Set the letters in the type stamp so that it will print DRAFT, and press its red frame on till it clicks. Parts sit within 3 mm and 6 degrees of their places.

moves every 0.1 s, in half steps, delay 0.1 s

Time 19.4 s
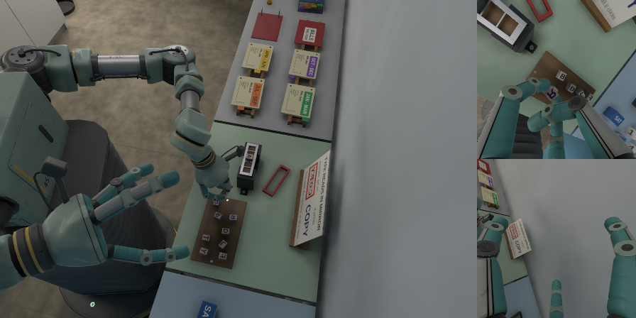C559 R470609297586520548552468421142t500418647i571541647m429541647e382607211 L489710348532594488581466452028t500472602i517491646m483491646e454662424

L529478552503410494500e511422478
L529480552505412489500e508430473
R496498503 L527484551506412487500e507438465
L527484549508412487500e506440457
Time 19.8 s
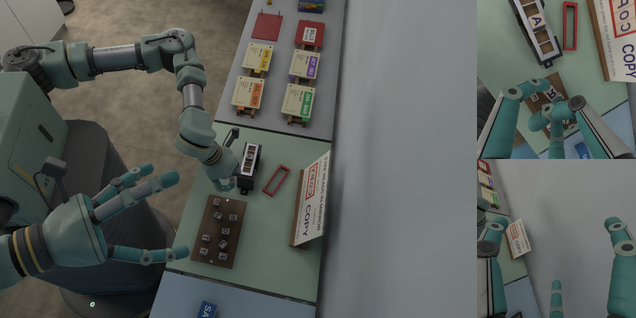C559 R470609297586520548552468421142t500418647i571541647m429541647e382607211 L495706358536593508593464499028t500472602i517491646m483491646e456648421

L527486547510412484500e507452447
L526488543512412484500e507456432
L524492541516414484500e504466429
L524494539518414487500
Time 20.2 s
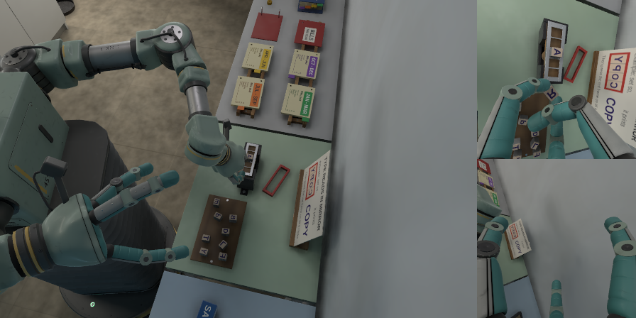C559 R470609297586520548552468421142t500418647i571541647m429541647e382607211 L500704366533589531579456542028t500472602i517491646m483491646e457639413

L523496537519414489500
L520500531517418492500
L518504528513426494500
L513512520510446497500
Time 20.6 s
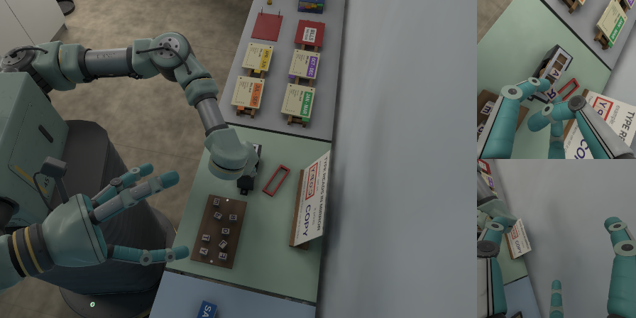C559 R470609297586520548552468421142t500418647i571541647m429541647e382607211 L504704373517583554547445569028t500472602i517491646m483491646e458637400

L508516517506464499500
hold
hold
hold
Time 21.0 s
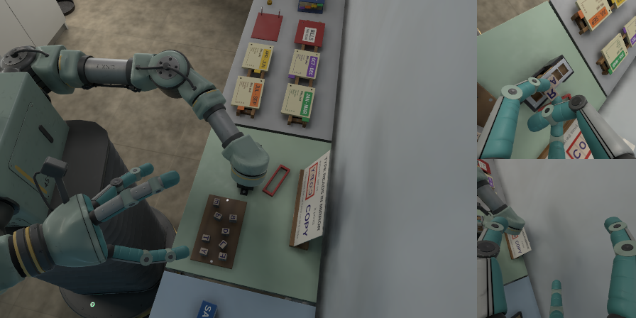C559 R471609297586520548552468421142t500418647i571541647m429541647e382607211 L505706376503580560527442576028t500472602i517491646m483491646e458641391

hold
hold
L496510503
L496520503498500498500
L497524505
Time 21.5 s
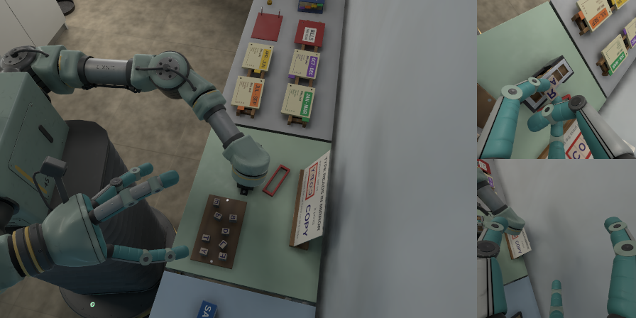C559 R470609297586520548552468421142t500418647i571541647m429541647e382607211 L505707376503580560527441576028t500472602i517491646m483491646e458641391

L497520505
L497514505
L496510503
L498506500
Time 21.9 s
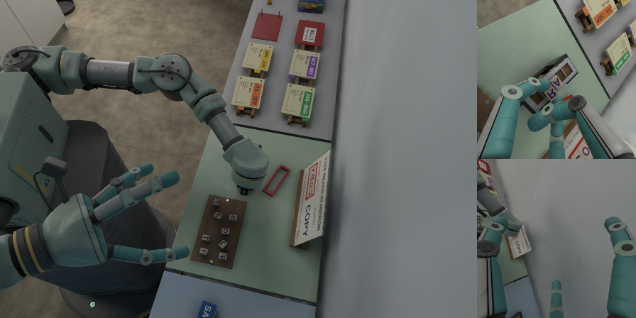C559 R470609297586520548552468421142t500418647i571541647m429541647e382607211 L505711376503580560527442577028t500472602i517491646m483491646e458644392

L500504498
L501502496
L501502496
L498502500495500497500
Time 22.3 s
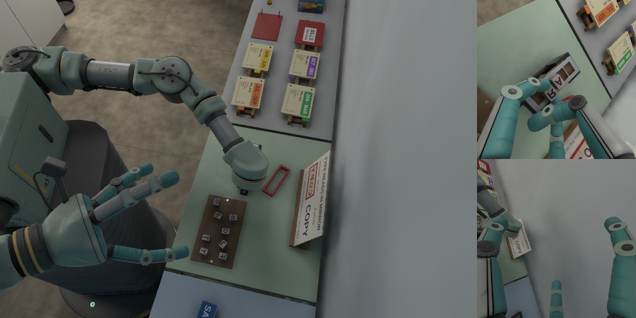C559 R470609297586520548552468421142t500418647i571541647m429541647e382607211 L506712376503580560527442577028t500472602i517491646m483491646e458645391

L495504505489500493500
L493504511483500490500
L494504513479500491500
L495502511483500492500
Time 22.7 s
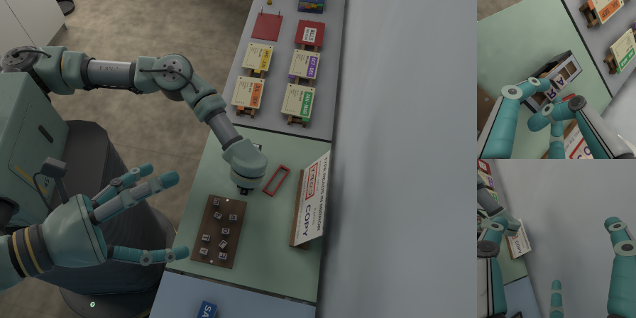C559 R470609297586520548552468421142t500418647i571541647m429541647e382607211 L506713375505583556525445580028t500472602i517491646m483491646e458645395

L495500507
hold
hold
hold
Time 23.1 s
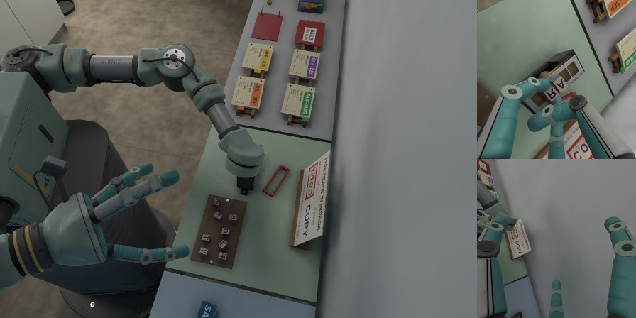C559 R470609297586520548552468421142t500418647i571541647m429541647e382607211 L505714377508587549523450583028t500472602i517491646m483491646e459646402

hold
Li508495500m489494500
Li512493499m488493498
Li513493499
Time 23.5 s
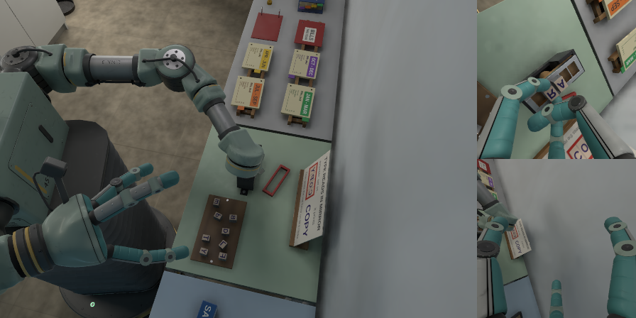C559 R470609297586520548552468421142t500418647i571541647m429541647e382607211 L505714376508587549523450583030t500472602i518490646m482490646e459646402

Li505498500m496498500
Li498501501m502501502
Li495502501m504502502
Li495502501
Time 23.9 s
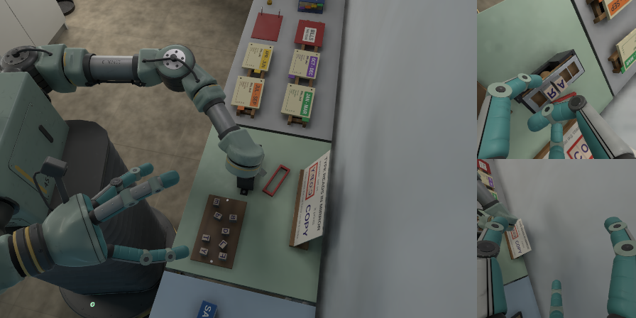C559 R470609297586520548552468421142t500418647i571541647m429541647e382607211 L505714376508587549523450583044t500472602i528485646m473485646e459646402

hold
hold
Lm501500500
hold
hold
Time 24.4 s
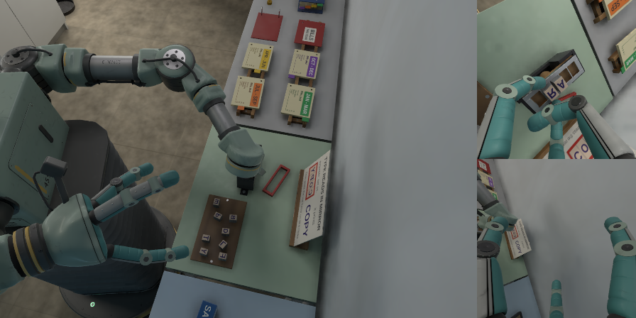C559 R470609297586520548552468421142t500418647i571541647m429541647e382607211 L505714376508587549523450583038t500472602i523487647m477487647e459646402

L492480487496500501500
L484466470492498501500
L471464437484494500500
L459480409480490501500
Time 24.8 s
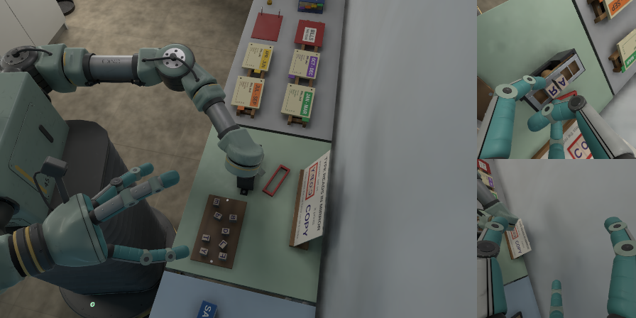C559 R471609297586520548552468421142t500418647i571541647m429541647e382607211 L505712374508587548523452584038t500472602i523487647m477487647e459644402

L450500384474490502500
L444516372474488502500
L444528368472488502500
L444538368474488502500
